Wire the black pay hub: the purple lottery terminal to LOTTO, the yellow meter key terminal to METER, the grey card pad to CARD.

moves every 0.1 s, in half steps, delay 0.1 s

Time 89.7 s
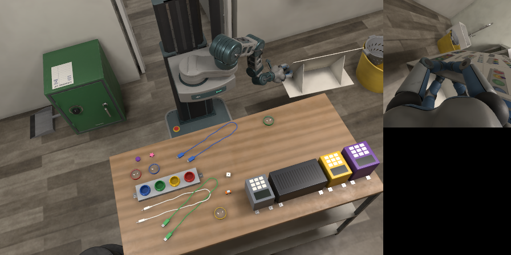C557 R605909602577538552562476426004t500490656i509500657m500513656r489500655e542814569

Re496506500
Re497506501
Re497506501
Rt500524484e496506500
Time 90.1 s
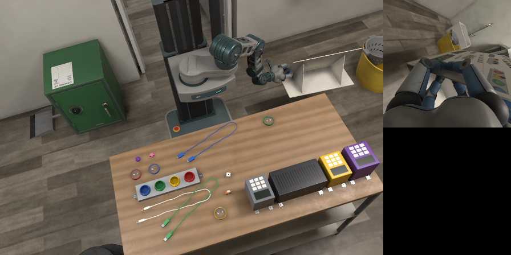C557 R605908602577538552562476426004t500490656i509500657m500513656r489500655e542814569

R500498500i457500458r526500483
Rt502524484i457497458m506463470r526496483
Rt502524484i457497458m506463470r526496483
R501502498t502524484i457497458m506463470r526496483
R501512498t502524484i456497458m506463470r526496483e503512499
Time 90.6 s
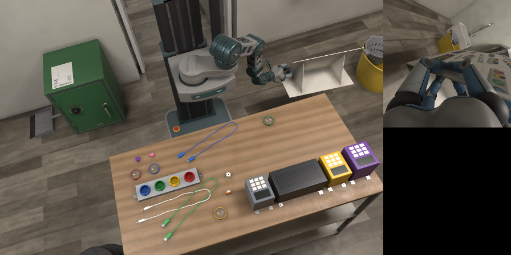C557 R605908602577538552562476426004t500490656i509500657m500513656r489500655e542814569

R501522498t502524484i456497458m507463470r526496483e500522494
R500532500t502524484i456497458m507463470r526496483e495532492
R501534498t502524484i456497458m507463470r526496483e495538496
R503534499t502524484i456497458m507463470r526496483e498538499
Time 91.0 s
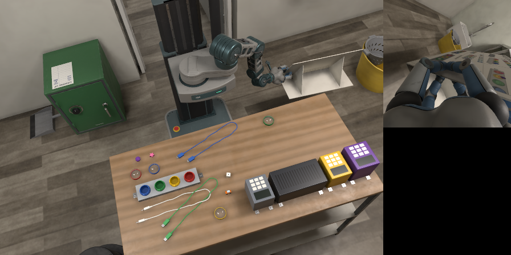C557 R604913602576539552562476426004t500490656i509500657m500513656r489500655e542818568

R502532501t502524484i456497458m507463470r526496484e497538501
R503534499t502524484i456497458m507463470r525496484e496538499
R500536500t503524484i456497458m507463470r525496484e496540499
R501536498t503524484i456497457m507463470r526496483e496540499
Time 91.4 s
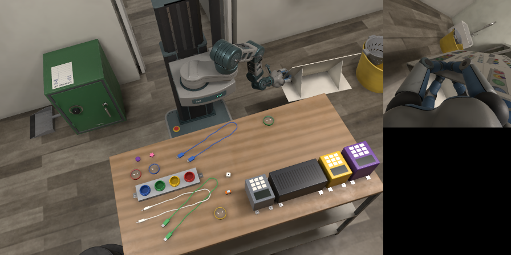C557 R605921602576539552562476426004t500490656i509500657m500513656r489500655e542826568

R500534500t503524484i456497457m507463470r525496483e496538500
R502534501t503524484i456497458m507463470r525496484e496538500
R503536499t503524484i456497458m507463470r525496484e496540499
R501536498t503524484i456497457m507463470r525496484e496540499
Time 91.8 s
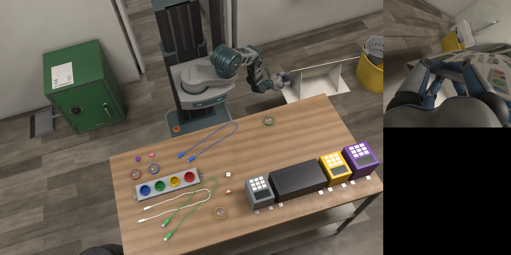C557 R604928602576539552563476426004t500490656i509500657m500513656r489500655e542834568

R501536498t503524484i456497457m507463470r525496484e496540499
R500536500t503524484i456497457m507463470r525496484e496540500
R502536501t503524484i456497457m507464470r525496484e496540500
R502536501t503524484i456497457m507464470r525496484e496540500
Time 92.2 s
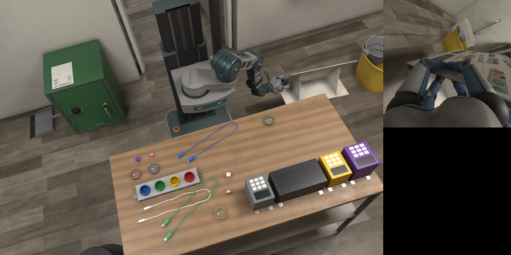C557 R604936602576539552563476426004t500490656i509500657m500513656r489500655e542842568

R502536501t503524484i456497457m507464470r525496484e497540501
R501536498t503524484i456497457m507464470r525496484e498540499
R501534498t503524484i456497457m507464470r525496484e496538499
R501534498t503524484i456497457m507464470r525496484e496538499
